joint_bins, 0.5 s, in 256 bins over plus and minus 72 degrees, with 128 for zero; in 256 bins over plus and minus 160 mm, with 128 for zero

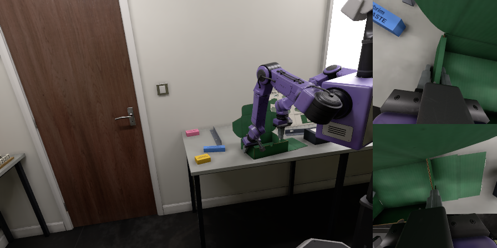R joints 96 24 61 98 -68 -73 107, 463 -66 74, 2 1 -100, -25 -97 -1, 0. L joints 116 -6 7 104 -7 21 -11, 537 154 24, 50 -13 -85, -25 -97 0, 23. Torso joints 823. Base. Camera -369 1049 695, 83 -44 -35, -50 -86 -10

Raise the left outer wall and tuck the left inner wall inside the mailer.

128 128 128 128 128 128 128 0 130 128 128 129 128 128 128 40 128 128 128 128
